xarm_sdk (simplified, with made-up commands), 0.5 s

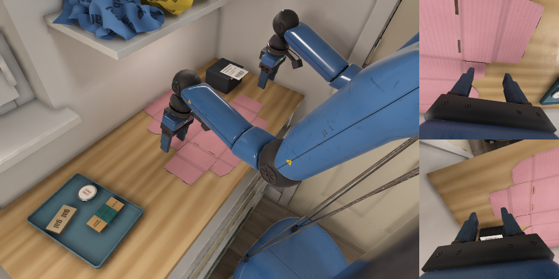R 510 -188 114, 10 -7 -99, -10 99 -8, 52. L 553 215 40, 13 15 -98, -16 98 13, 64. Base. Camera 93 559 674, 45 -51 -73, -70 -71 6
right.set_servo_cartesian([509.6, -188.0, 113.9, -175.6, 5.4, -173.6])
right.set_gripper_position(471)
left.set_servo_cartesian([553.2, 215.2, 40.1, 172.4, 8.5, -171.9])
left.set_gripper_position(583)
base.move(0.0, 0.0, 0.0)

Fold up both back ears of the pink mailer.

right.set_servo_cartesian([605.7, -103.2, 65.1, -172.1, 9.7, -168.5])
right.set_gripper_position(4)
left.set_servo_cartesian([561.7, 221.6, 21.5, 171.7, 9.9, -171.0])
left.set_gripper_position(0)
base.move(-0.1, -0.2, 0.0)
